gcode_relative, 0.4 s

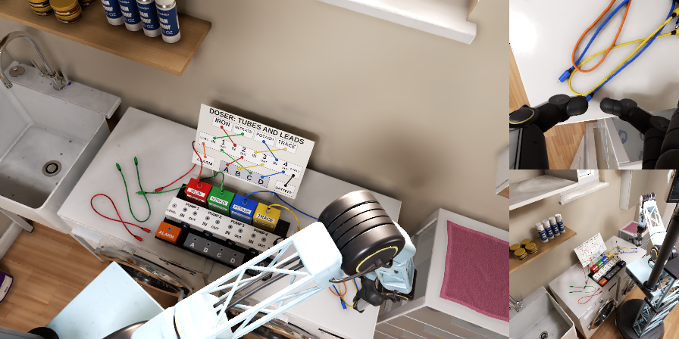R 645 -311 87, 6 13 -99, 98 18 8, 15, tips 0 -20 158, 30 124 157, 0 18 160, -30 125 157. Base. Camera 169 -161 1401, 39 28 -88, 64 -76 5

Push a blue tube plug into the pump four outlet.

G91 G1 X1.3 Y-7.6 Z-27.1 A-4.8 B-1.0 C-25.7 S14.9
